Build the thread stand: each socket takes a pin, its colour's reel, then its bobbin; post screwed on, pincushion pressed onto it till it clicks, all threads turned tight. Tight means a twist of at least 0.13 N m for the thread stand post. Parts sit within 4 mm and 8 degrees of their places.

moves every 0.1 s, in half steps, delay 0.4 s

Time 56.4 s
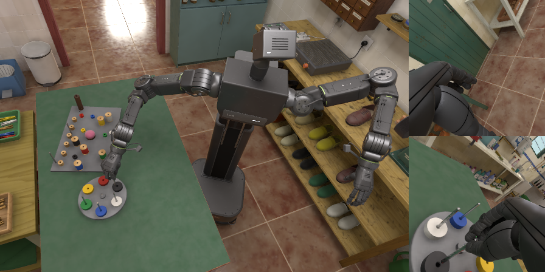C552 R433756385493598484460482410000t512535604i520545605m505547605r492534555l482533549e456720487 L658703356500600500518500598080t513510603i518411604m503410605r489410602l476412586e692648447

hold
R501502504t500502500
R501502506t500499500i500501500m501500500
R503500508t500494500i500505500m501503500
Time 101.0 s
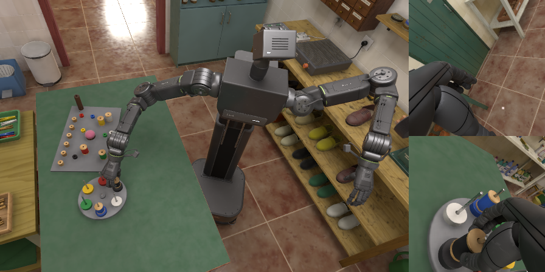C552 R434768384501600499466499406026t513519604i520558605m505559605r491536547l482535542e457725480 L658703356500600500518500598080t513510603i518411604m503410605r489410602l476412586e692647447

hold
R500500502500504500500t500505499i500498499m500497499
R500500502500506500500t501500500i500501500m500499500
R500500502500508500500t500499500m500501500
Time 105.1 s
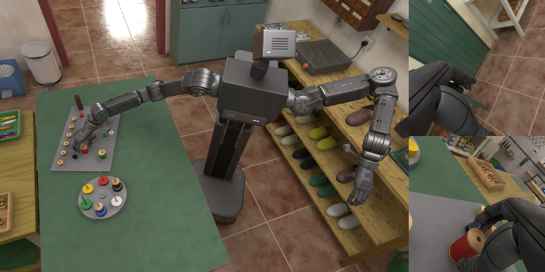C552 R386775431488598487432482429042t513512605i520567605m506567605r492534555l482533550e468731494 L658703356500600500518500598080t513510603i518411604m503410605r489410602l476412586e692647447

Rt500505500i500495500m500495500
Rt500505500i500495500m500495500
Rt500504500i500495500m500495500
Rt500501500i500499500m500499500
Rt500505499i500498499m500498499r500500499
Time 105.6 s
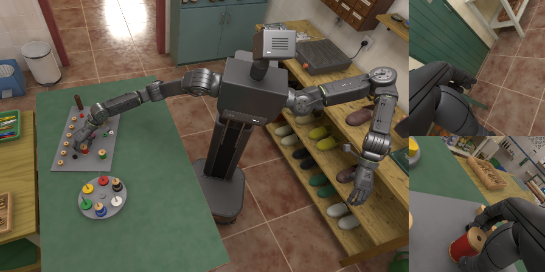C552 R386775431487598487432482429035t513515605i520563605m506563605r492534555l482533550e468731494 L658703356500600500518500598080t513510603i518411604m503410605r489410602l476412586e692647447

Rt501510498i499497499m499497498r500500497l500500498
R502496500t501512497i499495499m499495498l501500498
R505482495t501510498l501500498
R510466488500498500500t501511498i500493499m500494499r500500498l501501498
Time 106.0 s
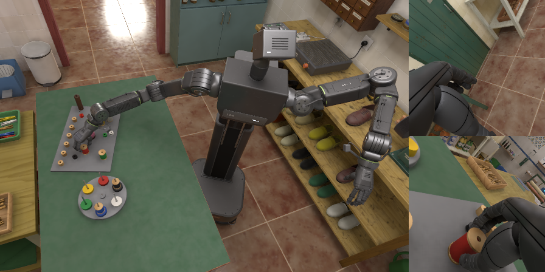C552 R386775431487598487432482429030t513518605i520560605m506560605r492534555l482533550e468731494 L658703356500600500518500598080t513510603i518411604m503410605r489410602l476412586e692647447

R523450466500494500500r500500498
R539442446502490500500r500500498l500500498e488484504
R552436426500488500500
R561436416500488498500m500496499r500500498l500500498
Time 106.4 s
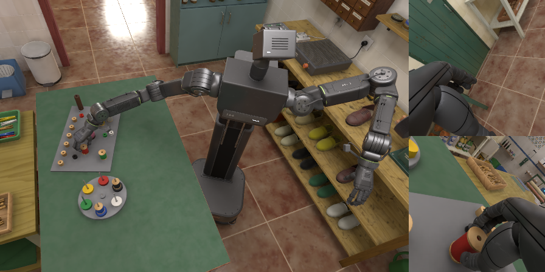C552 R386774430487598487432482429027t513520604i520560605m505559605r492534552l483533548e468731494 L658703356500600500518500598080t513510603i518411604m503410605r489410602l476412586e692647447

R564438412500488498500
R564438410500488498500
R564438410500488500500r500501498l500501499
R564440410498488500500
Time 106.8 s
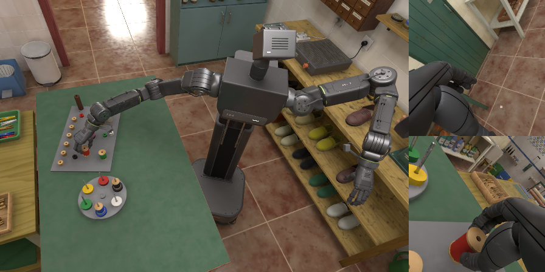C552 R393764421488598487436482425026t513519604i520559605m505558605r492534550l482533546e467729495 L658703356500600500518500598080t513510603i518411604m503410605r489410602l476412586e692647447

R562446414498486500500
R556456423498488498500
R544476441500488498500
R530496459
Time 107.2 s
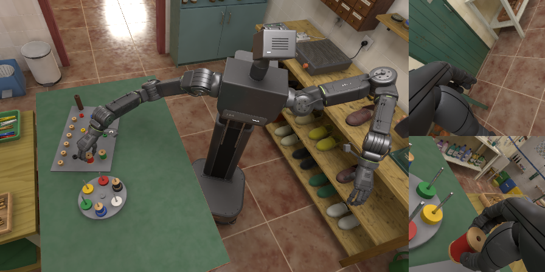C552 R403754405489599487441483421026t513520604i521559605m505558605r492534548l482534544e463727491 L658703356500600500518500598080t513510603i518411604m503410605r489410602l476412586e692647447

R515506480500494500500
R507506493
hold
hold
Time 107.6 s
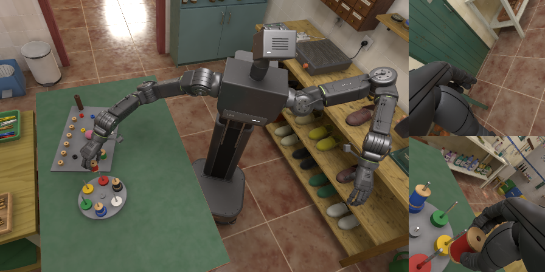C552 R412747392490599486447483417026t513520604i521559605m505558605r492535548l482534544e459725485 L658703356500600500518500598080t513510603i518411604m503410605r489410602l476412586e692647447

hold
R509504505500500498500
R517510508501500496500
R517516508501500496500
R511520506
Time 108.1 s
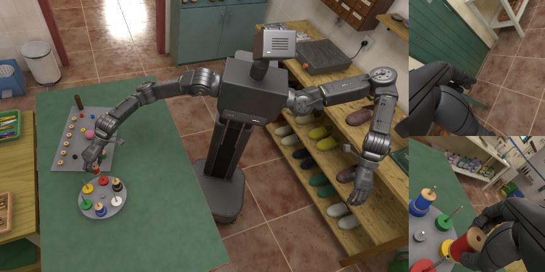C552 R414748390491598485448483416026t513520604i521559605m505558605r492535548l482534544e458725483 L658703356500600500518500598080t513510603i518411604m503410605r489410602l476412586e692647447

R505530505
R503540504
R503556504
R503566504
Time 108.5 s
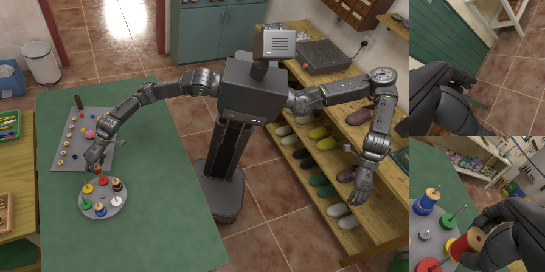C552 R416750391492599486448484416026t513520604i521559605m505558605r492535548l482534544e459726484 L658703356500600500518500598080t513510603i518411604m503410605r489410602l476412586e692647447

R505568505
R505560505
R503544504
R500532502
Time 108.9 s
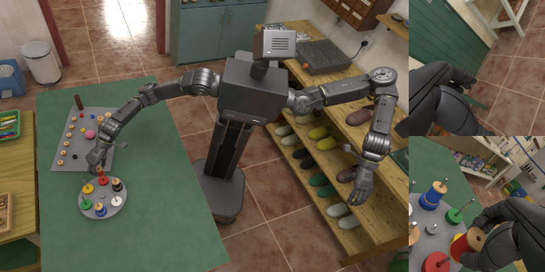C552 R416756391493599486448484416026t513520604i521559605m505558605r492535548l482534544e461728484 L658703356500600500518500598080t513510603i518411604m503410605r489410602l476412586e692647447

hold
hold
hold
Rt500511497i498494498r499501499l500501499
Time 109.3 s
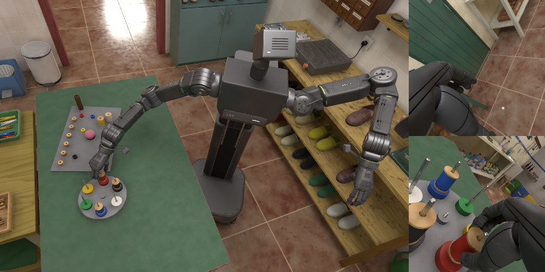C552 R417766392493599486448484416026t513520604i521559605m505558605r492535548l482534544e464732485 L658703356500600500518500598080t513510603i518411604m503410605r489410602l476412586e692647447

hold
Rt500509498i499495499m501497499r500501500
Rt500503500i500498500m500499500r501500500l500499500
Rt501500500i501501500m500501500r501499501l500499501
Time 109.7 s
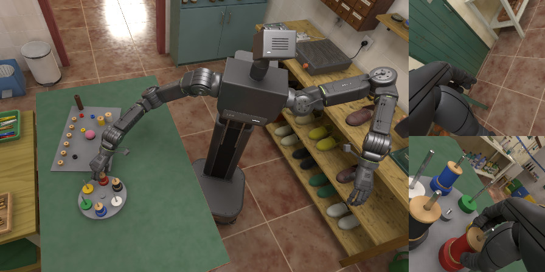C552 R417769391493599486448484416026t513520604i521559605m505558605r492535548l482534544e465732484 L658703356500600500518500598080t513510603i518411604m503410605r489410602l476412586e692647447

Rt501499500i501501500
Rt501498500i500502500m500502500
Rt500498500i500503500m500503500
Rt500495500i500506500m500506500r500500501l501500501
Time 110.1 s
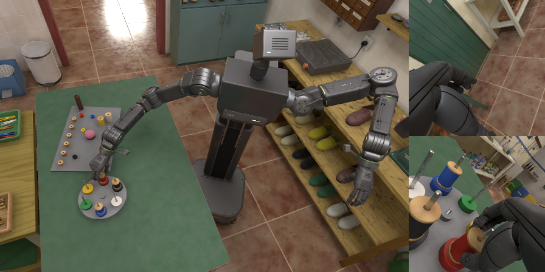C552 R417769391493599486448484416027t512519604i520559605m505559605r492536547l482535543e465732484 L658703356500600500518500598080t513510603i518411604m503410605r489410602l476412586e692647447

Rt500495500m500506500r499499503l500500501
Rm500504500l501499505
Rr500499505l500499504
R500496502i499500500r500500504
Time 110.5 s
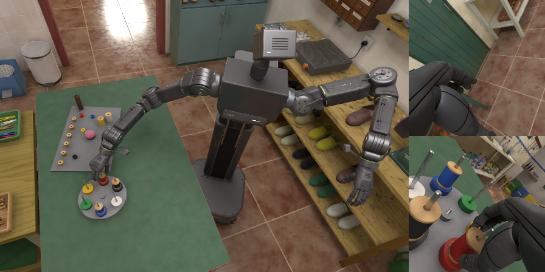C552 R417769391493599486448484416031t513517605i520561605m505560605r492535548l481534544e465732484 L658703356500600500518500598080t513510603i518411604m503410605r489410602l476412586e692647447

R502478502l500500501
R501452504r500500502l500500501
R499418508
R497400521r500500501l500500501
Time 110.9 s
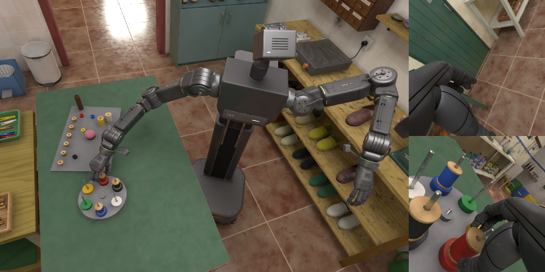C552 R417769391493599486448484416042t513512605i521566605m505567605r492533552l482533548e465732484 L658703356500600500518500598080t513510603i518411604m503410605r489410602l476412586e692647447

R489416552498500502500
R484452585
R477504608498500502500l501500501
R476544617
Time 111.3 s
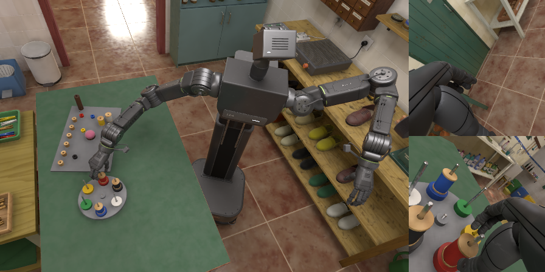C552 R417763392493599486448484416042t513512605i520566605m505567605r492533555l482533549e463730485 L658703356500600500518500598080t513510603i518411604m503410605r489410602l476412586e692647447

R474568615
R477570606500500502500
R482558585
R487542565
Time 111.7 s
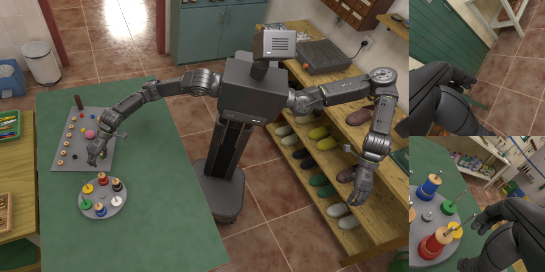C552 R414753403492599485448483416042t513512605i520566605m505567605r492533555l482533550e465728493 L658703356500600500518500598080t513510603i518411604m503410605r489410602l476412586e692647447

R493524537
hold
hold
hold
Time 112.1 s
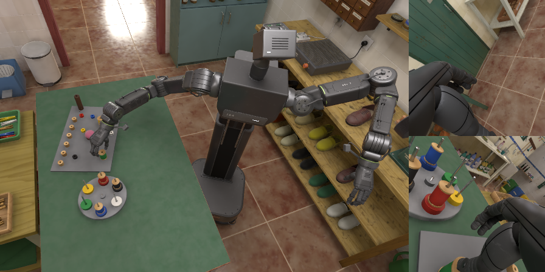C552 R411764421491598484448482416042t513512605i520566605m505567605r492534555l482533550e474731504 L658703356500600500518500598080t513510603i518411604m503410605r489410602l476412586e692647447

hold
hold
hold
R498500498
hold
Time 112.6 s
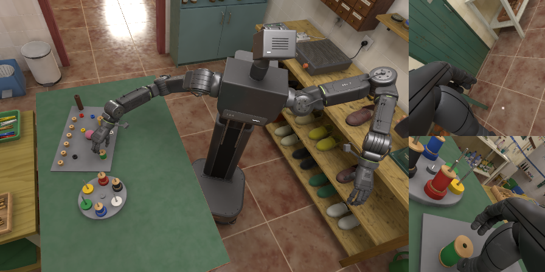C552 R410767426491598485448482416042t513512605i520566605m505567605r492534555l482533550e476731506 L658703356500600500518500598080t513510603i518411604m503410605r489410602l476412586e692647447

hold
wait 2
R500516498
R499532496
R499544496
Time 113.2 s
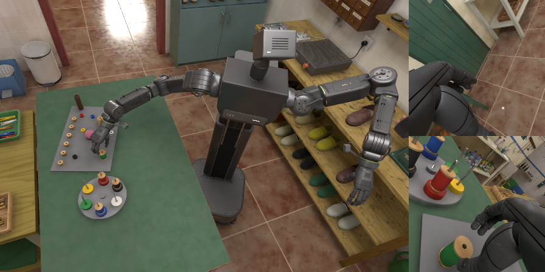C552 R409767426491598485448482416042t513512605i520566605m505567605r492534555l482533550e476731505 L658703356500600500518500598080t513510603i518411604m503410605r489410602l476412586e692647447

R500544498
R500530500
hold
hold
hold
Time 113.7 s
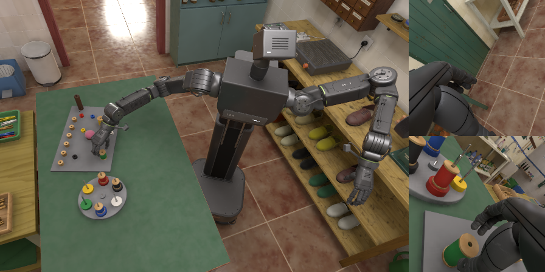C552 R409771425491598485448482416042t513512605i520566605m505567605r492534555l482533550e476732504 L658703356500600500518500598080t513510603i518411604m503410605r489410602l476412586e692647447

Rt500503500i500498500m500497500
Rt500505500i500495500m500495500
Rt500505500m500495500
Rt500505500i500496500m500495500
Rt500504500i500496500m500495500
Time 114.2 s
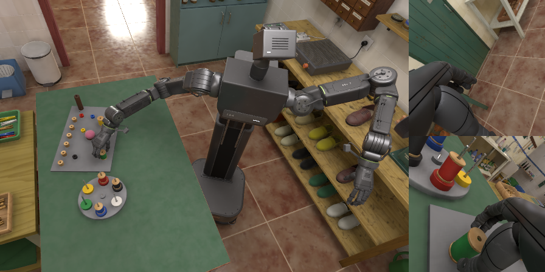C552 R409775425491598485448482416042t513512605i520566605m505567605r492534555l482533550e477733503 L658703356500600500518500598080t513510603i518411604m503410605r489410602l476412586e692647447

Rt499500500i500501500m500499500
Rt500504499i500499500m500498499l500500499
Rt501510498i500497499m500496498r500500498l500500498
R500498500t501512497i500495499m500495498
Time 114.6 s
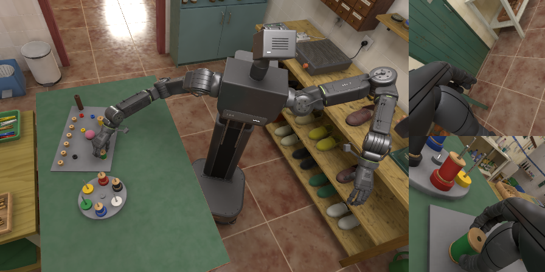C552 R409775425491598485448482416033t513516605i520562605m505562605r492534555l482533550e477733503 L658703356500600500518500598080t513510603i518411604m503410605r489410602l476412586e692647447

R499484494m500495498r500500497l500500498
R499466482t500511498i499495500m500493499l501500498
R496448458t500510498m500493498r500500498
R494438432i499495499r500500498l500500498
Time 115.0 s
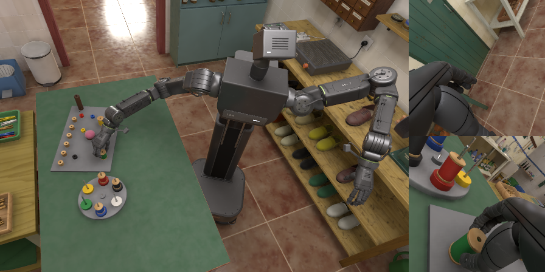C552 R409775425491598485448482416028t513519604i520560605m505560605r492534555l482533549e477733503 L658703356500600500518500598080t513510603i518411604m503410605r489410602l476412586e692647447

R491432408r500500498l500500498e444480449
R491432396
R491432392r500500498l500500498
R490432390
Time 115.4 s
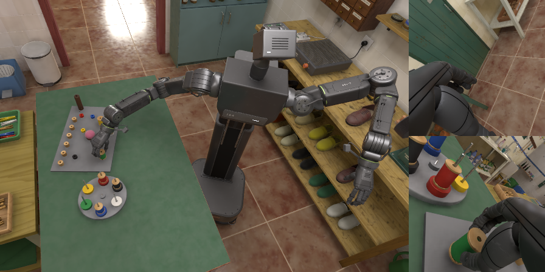C552 R409772423491598485448482416027t513520604i520559605m505560605r492533552l483533547e475732502 L658703356500600500518500598080t513510603i518411604m503410605r489410602l476412586e692647447

R490432390498500500500
R491432392
R492432392r500501499l500501499
R492434392
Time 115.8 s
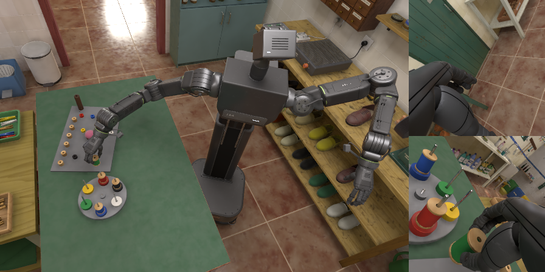C552 R407759405491598485448483416026t513520604i519559605m505559605r492533550l482533545e465729492 L658703356500600500518500598080t513510603i518411604m503410605r489410602l476412586e692647447

R490438390
R489448393
R490484404r499501499l500501500
R493522422
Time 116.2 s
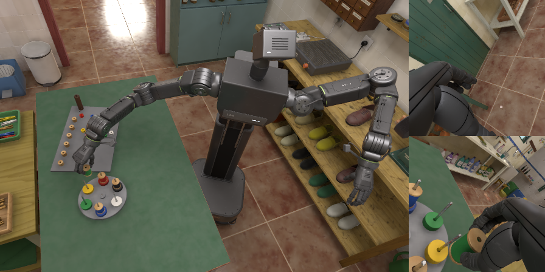C552 R405748386491598485448483416026t513520604i519559605m505559605r492533548l482534544e455722478 L658703356500600500518500598080t513510603i518411604m503410605r489410602l476412586e692647447

R499548450
R502548473
R503534492r500501500
hold
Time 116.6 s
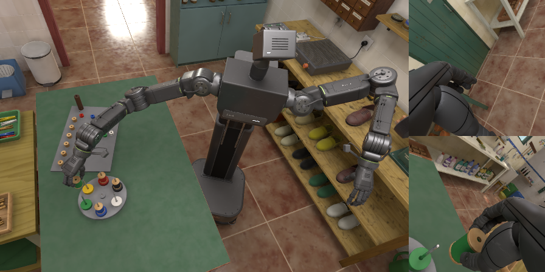C552 R403740370491598485448483416026t513520604i519559605m505559605r492534548l482534543e450715460 L658703356500600500518500598080t513510603i518411604m503410605r489410602l476412586e692647447

hold
hold
hold
hold
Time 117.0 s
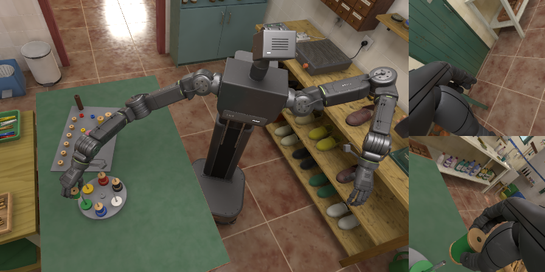C552 R402747361491598485448482416026t513520604i519559605m505559605r491535547l482535543e452718453 L658703356500600500518500598080t513510603i518411604m503410605r489410602l476412586e692647447

hold
R503498504
hold
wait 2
R511504508502500498500
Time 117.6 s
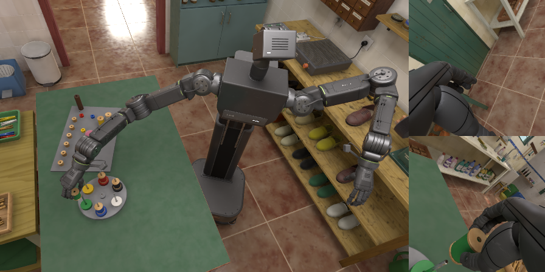C552 R402748361491598484448482416026t513520604i519559605m505559605r491536547l482535543e452718453 L658703356500600500518500598080t513510603i518411604m503410605r489410602l476412586e692647447

R518510514503500495500
R520516515
R514520510
R507526505
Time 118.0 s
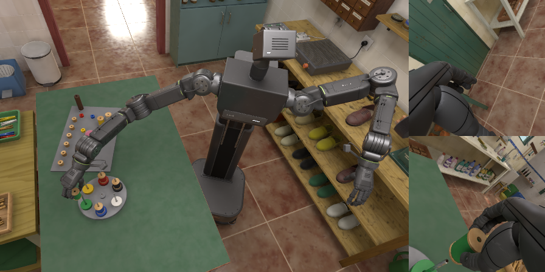C552 R402748361491598484448482416026t513520604i519559605m505559605r491536547l482535543e452718453 L658703356500600500518500598080t513510603i518411604m503410605r489410602l476412586e692647447

R502536502
R500552500
R500566498
R500570498
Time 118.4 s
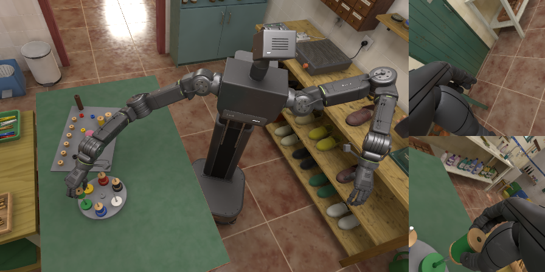C552 R405751363493599486448484416026t513520604i519559605m505559605r491536547l482535543e452719456 L658703356500600500518500598080t513510603i518411604m503410605r489410602l476412586e692647447

R502564500
R502548500
R502534502
Ri500496499m500495499
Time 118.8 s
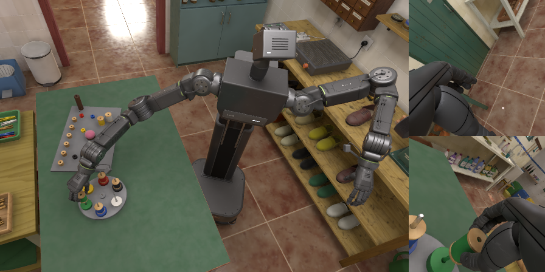C552 R405759363493599486448484416026t513520604i519558605m505559605r491536547l482535543e454722455 L658703356500600500518500598080t513510603i518411604m503410605r489410602l476412586e692647447

hold
R500500502
hold
hold
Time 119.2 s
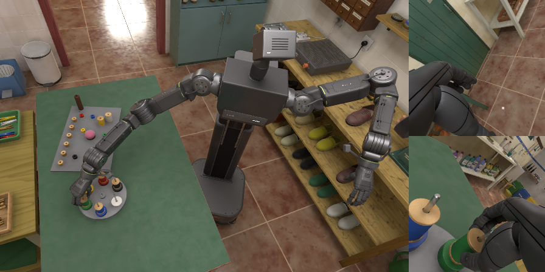C552 R405769362493599486448484416026t513520604i520558605m505559605r491536547l482535543e457726453 L658703356500600500518500598080t513510603i518411604m503410605r489410602l476412586e692647447

R500498502500504500500t500508498i500497499m500496499
R500498502500508500500t500503500i500499500m500498500
R500498502500510500500t500499500i500501500m500501500
R500498502500510500500t500499500i500501500m500501500
R500500502500508500500t500498500i500502500m500502500
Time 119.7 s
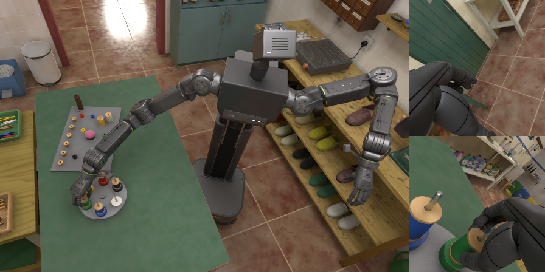C552 R405769362493599486448484416027t513520604i520559605m505559605r491536547l482535543e457726453 L658703356500600500518500598080t513510603i518411604m503410605r489410602l476412586e692647447

R502496502500508500500t500498500i500503500m500503500
R502478502500506500500t500494500i500506500m500506500r500500501l500499501
R501456504500506500500t500495500r500499504l500500502
R495428511500512498500r500499503l500499503
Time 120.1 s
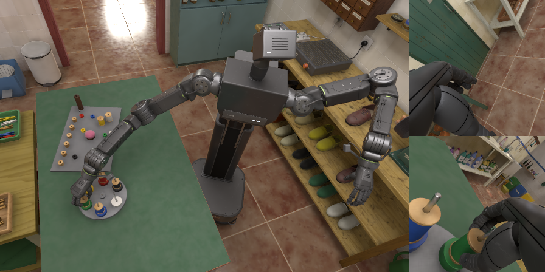C552 R405769362492599487444484419030t513518604i520560605m505561606r491536547l482535543e457726453 L658703356500600500518500598080t513510603i518411604m503410605r489410602l476412586e692647447

R492410525501522496500r500499505
R484416555501530496500r500499504l501498504
R472438585503534495500r500499504
R463472610503534495500r500500502
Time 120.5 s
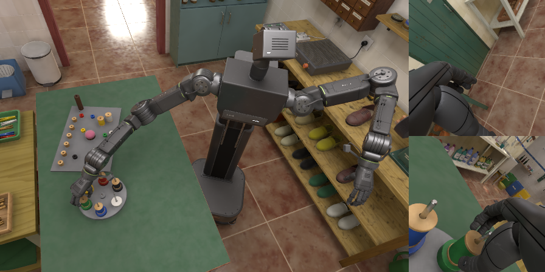C552 R405767362492599487440484421040t513513604i520565605m506566606r491535549l481535544e457726453 L658703356500600500518500598080t513510603i518411604m503410605r489410602l476412586e692647447

R459498621503532495500l500500502
R459512625503532495500l500500501
R460518627503530495500
R464520628503530495500
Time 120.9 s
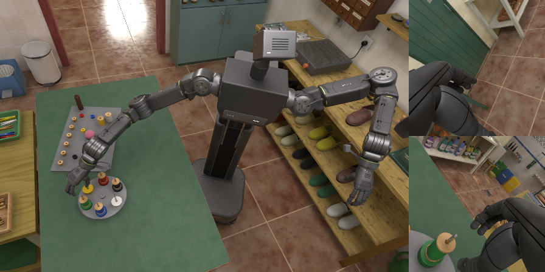C552 R403753370492599489429486431042t513512604i520566605m506567606r492534554l482533548e454722459 L658704356500600500518500598080t513510603i518411604m503410605r489410602l476412586e692647447

R470520632503530495500
R477520633503530495500
R483520636503530495500
R487520635504532497500
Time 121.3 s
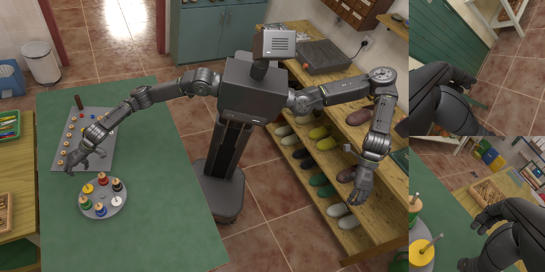C552 R396754390493599491417489446042t513512604i520566605m506567606r492534555l482533550e454721473 L658703356500600500518500598080t513510603i518411604m503410605r489410602l476412586e692647447

R493520636504532497500
R497522636503532495500
R501522635505530495500e547514562
R503522635505530495500e549510560
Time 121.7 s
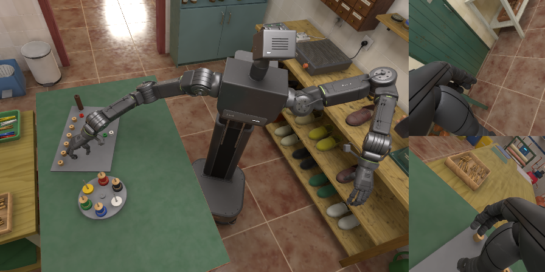C552 R392757413495600494408493461042t513512604i520566605m506567606r492534555l482533550e459725486 L658703356500600500518500598080t513510603i518411604m503410605r489410602l476412586e692648447

R507520634505530495500e549508558
R510522636503530495500e552510555
R511522634503530495500e554510551
R512520628504528497500e551506545
